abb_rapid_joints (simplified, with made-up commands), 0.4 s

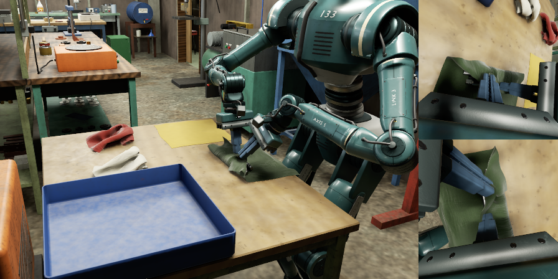R joints 49 28 -76 112 57 -84 -13, 345 -27 42, -1 21 -98, 100 1 -1, 0. L joints 25 37 -67 128 15 -69 82, 354 35 53, 48 -40 -78, -3 -90 43, 2. Torso joints 433. Base. Camera 873 958 518, -37 -85 -37, -92 40 2
T_ROB_R: MoveAbsJ [48.8,28.3,-76.2,112.2,57.2,-84.4,-13.0], v10, fine, tool0;
T_ROB_R: g_MoveTo 0.0;
T_ROB_L: MoveAbsJ [25.0,37.4,-67.1,128.4,15.0,-69.0,82.1], v10, fine, tool0;
T_ROB_L: g_MoveTo 2.2;
Set_torso [432.6];
Set_base [0.0,0.0,0.0];

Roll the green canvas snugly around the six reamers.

T_ROB_R: MoveAbsJ [48.9,28.6,-76.4,112.8,57.1,-85.1,-12.6], v20, fine, tool0;
T_ROB_L: MoveAbsJ [24.8,37.5,-67.2,128.7,14.8,-69.1,82.2], v10, fine, tool0;
T_ROB_L: g_MoveTo 3.9;
Set_base [-0.2,0.1,0.0];
